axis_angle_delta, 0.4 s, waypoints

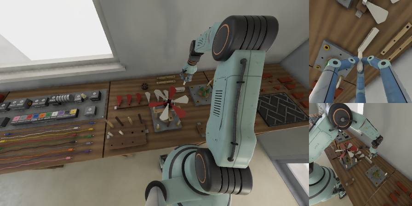R 559 -122 163, 0 0 -100, 100 7 0, 6, tips 0 -12 144, 9 5 143, -9 6 143. Base. Camera 35 200 754, 51 -7 -86, -15 -99 0

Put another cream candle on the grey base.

position: 1.3 -8.4 -4.4; rotation: -0.04 -0.06 -1.00 8.0; gripper: 1.9; thumb: 0.0 2.2 -1.5; index: -2.7 -1.7 -2.3; middle: 2.7 -1.7 -2.4
